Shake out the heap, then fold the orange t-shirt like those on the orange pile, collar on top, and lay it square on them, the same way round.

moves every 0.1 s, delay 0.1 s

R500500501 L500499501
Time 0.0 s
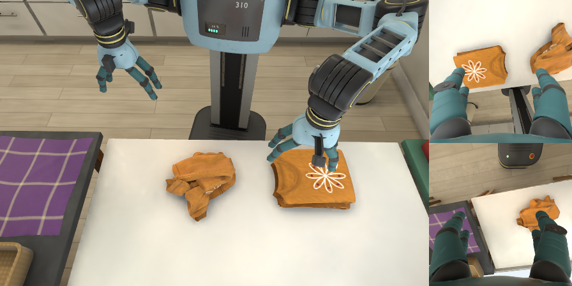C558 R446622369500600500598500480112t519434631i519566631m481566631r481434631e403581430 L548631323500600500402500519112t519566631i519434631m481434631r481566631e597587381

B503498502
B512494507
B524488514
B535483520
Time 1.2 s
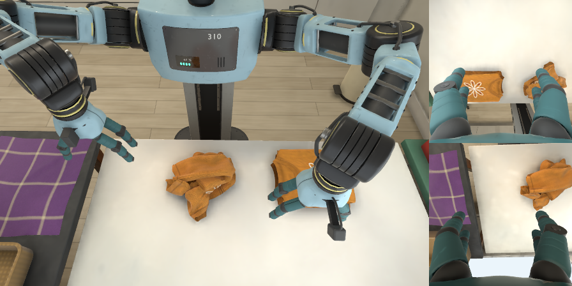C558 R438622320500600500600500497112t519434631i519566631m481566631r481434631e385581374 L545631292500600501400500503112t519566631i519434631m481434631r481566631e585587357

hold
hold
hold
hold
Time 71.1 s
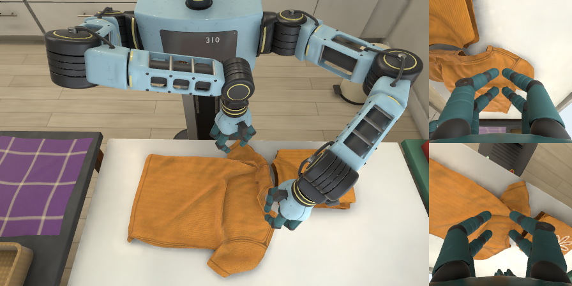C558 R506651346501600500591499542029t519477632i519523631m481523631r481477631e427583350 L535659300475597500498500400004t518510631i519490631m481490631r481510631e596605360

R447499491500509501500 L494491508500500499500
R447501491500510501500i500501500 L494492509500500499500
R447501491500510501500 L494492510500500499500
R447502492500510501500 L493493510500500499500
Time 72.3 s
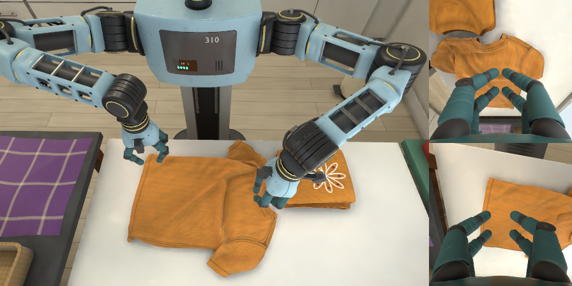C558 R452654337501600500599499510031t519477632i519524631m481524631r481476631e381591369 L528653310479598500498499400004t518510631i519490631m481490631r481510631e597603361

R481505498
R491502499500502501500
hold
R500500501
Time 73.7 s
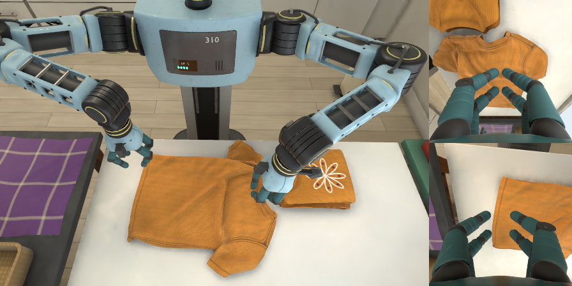C558 R446656336500600500600500506031t519477632i519524631m481524631r481476631e378592371 L528653312479598500498500400004t518510631i519490631m481490631r481510631e597603361

R498509498500502499500
R497515495500503498500
R496521493500504497500
R496525492500505496500
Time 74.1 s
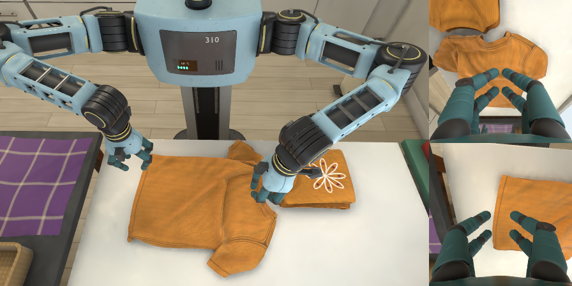C558 R445660335502600501600498503031t519477632i519524631m481524631r481476631e378594371 L528653312479598500498500400004t518510631i519490631m481490631r481510631e597603361

R496528492499506496500e496511500
R496529493499507496500e497510500
R496530494499507496500
R497530495500506496500
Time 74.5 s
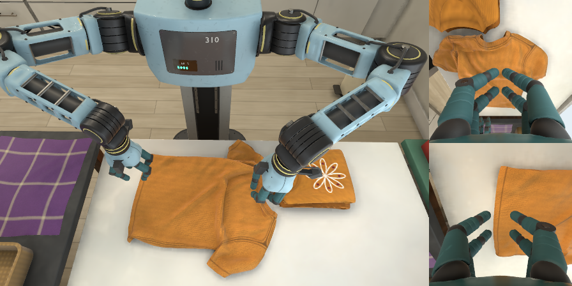C558 R444670332507600500600493496031t519477632i519524631m481524631r481476631e376598371 L528653312479598500498500400004t518510631i519490631m481490631r481510631e597603361

R498530497500505496500
R499529498
R500527499499502499500 L501500501
R501522500
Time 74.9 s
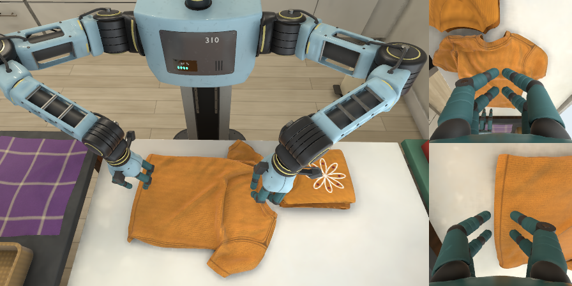C558 R443680331510599500599490491031t519477632i519524631m481524631r481476631e376603370 L528653312479598500498500400004t518510631i519490631m481490631r481510631e597603361

R501516500
R501509500
hold
R500502501
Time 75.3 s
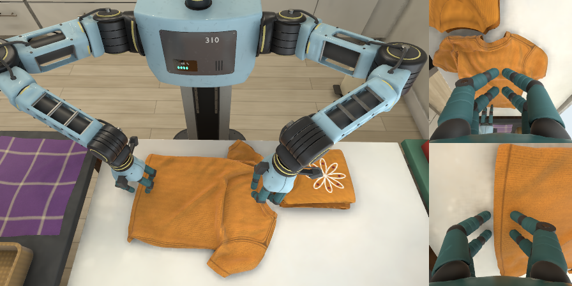C558 R444684330510600499599490491031t519477631i519524631m481524631r481476631e377604369 L528653312479598500498500400004t518510631i519490631m481490631r481510631e597603362

Rt499499500
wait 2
Rt500502499i500495498m500496499r500503499
R500501501500500499500t500507498i500489496m500490497r500510497
Rt500511497i500483494m500483495r500516495
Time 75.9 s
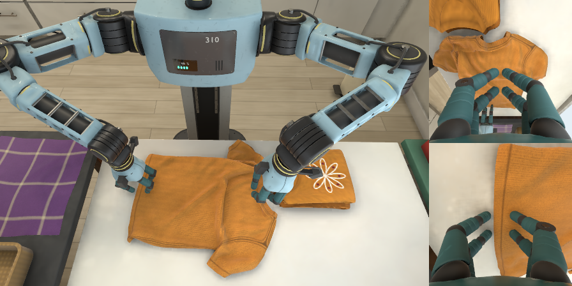C558 R444684330510600499599490491025t518479630i519520630m481521630r481479630e377604369 L528653312479598500498500400004t518510631i519490631m481490631r481510631e597603361

Rt500511497i500483495m500484495r500517495
Rt500496502i500506503m500505502r500495502
Rr500490504
Rt500495503i500510504m500509504r500491504
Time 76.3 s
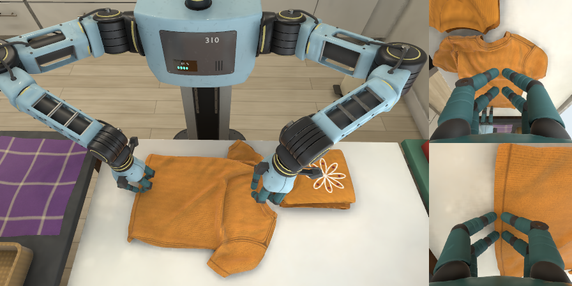C558 R444685330510599499599489491016t518483630i519514630m481515629r481485629e377604369 L528653312479598500498500400004t518510631i519490631m481490631r481510631e597603362

Rt500498501i500502501m500502501r500497502
R500501500t500503499i500493498m500494499r500504499
Rt500506498i500488497m500489497r500509498
Rt500511496i500483493m500483493r500515494
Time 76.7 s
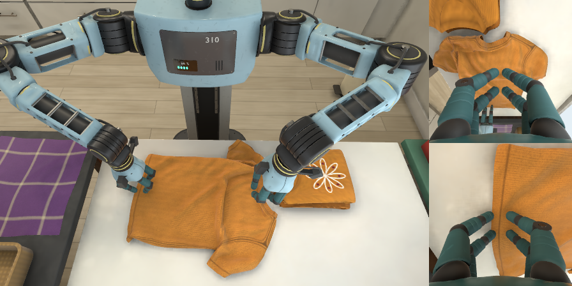C558 R444685330510599499599490491013t518484630i519513630m481514630r481486629e377604369 L528653312479598500498500400004t518510631i519490631m481490631r481510631e597603362

R500501501t500514494i500479490m500479490r500520491
Rt500514494i500480490m500480490r500520490
Rt500512495i500484491m500482490r500518490
Rt500513494i500483490m500480489r500520489
R500500501t500515493i500481488m500478487r500522487
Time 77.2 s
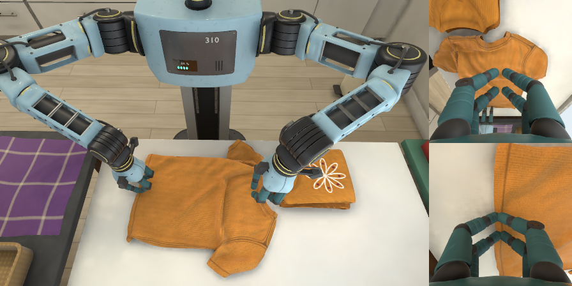C558 R444685330510599499599489491000t518492628i519502626m481505627r481495627e377604369 L528653312479598500498500400004t518510631i519490631m481490631r481510631e597603362

Ri500480487r500523486
R500501501m500477486
Rt500515493i500479487
Rr500523485
Rt500515492m500477485
Rt500516492i500478486m500476485r500524485
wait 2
R500495501500500502500t500513494i500482489m500480488r500520488
R501490501500500504500t500511495i500484491m500482490r500518490
R503489501500500506500t500507497i500491495m500489494r500511494
